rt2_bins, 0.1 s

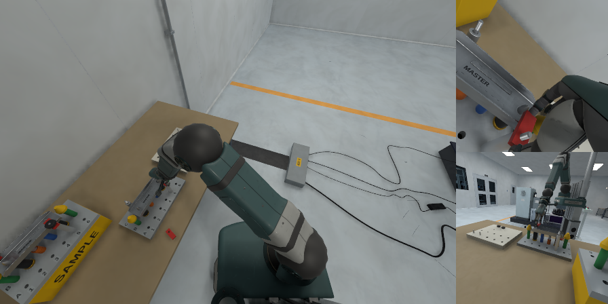R 388 502 132, 6 -3 -100, 49 87 0, 33, tips 16 14 124, 15 78 126, 7 45 63. Base. Head 0 54. Camera 13 173 898, 59 0 -81, 0 -100 0

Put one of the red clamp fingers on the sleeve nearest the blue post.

0 127 128 128 125 123 135 209 128 128 128 128 128 128 128 128 128 128 128 128 128 128
